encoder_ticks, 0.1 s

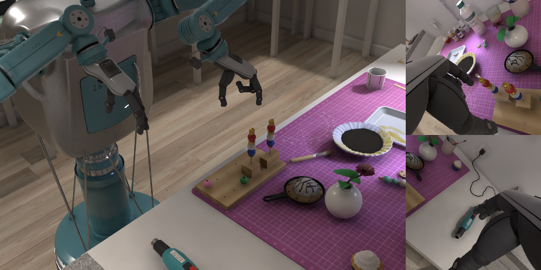R joints 113 48 -69 137 78 -103 84, 429 -164 280, 0 0 -100, 100 0 0, 96, tips 15 -12 123, 21 106 124, 4 106 125. L joints 125 25 -102 111 76 -101 122, 524 129 218, 1 0 -100, -76 -65 -1, 49, tips 17 -4 124, 15 -93 126, 6 -43 73. Torso joints 201. Camera 1152 -681 828, -56 60 -57, 74 67 -4
3338,2599,1262,3612,2939,878,3009,96,15,-12,123,21,106,124,4,106,125,3468,2332,884,3307,2913,897,3442,49,17,-4,124,15,-93,126,6,-43,73,201

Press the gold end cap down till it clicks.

3341,2600,1258,3613,2940,880,3010,96,15,-12,123,21,106,124,4,106,125,3533,2364,863,3412,2978,897,3505,54,15,1,125,16,-93,126,6,-44,73,201
